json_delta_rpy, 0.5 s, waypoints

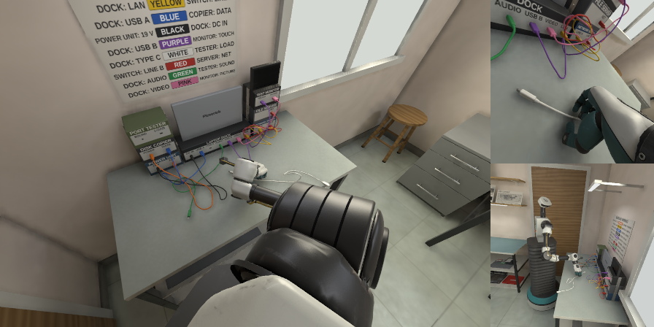R 293 -517 799, 0 0 -100, 10 -99 0, 11, tips 18 28 107, 17 66 108, 7 44 74, -10 41 66, -21 39 59. Base. Head -56 48. Camera 39 -71 1496, 36 -55 -75, -83 -56 1

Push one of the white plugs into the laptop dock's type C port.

{"arm": {"position": {"x": -0.3, "y": -0.4, "z": 43.0}, "rotation": {"roll": 0.0, "pitch": 0.1, "yaw": 0.0}, "thumb": {"thumb_x": 0.0, "thumb_y": 0.3, "thumb_z": 0.0}, "index": {"index_x": -0.3, "index_y": -0.4, "index_z": -0.2}, "middle": {"middle_x": 0.0, "middle_y": -0.1, "middle_z": -0.7}, "ring": {"ring_x": 0.0, "ring_y": 0.1, "ring_z": 0.1}, "little": {"little_x": 0.2, "little_y": 0.0, "little_z": 0.0}}}
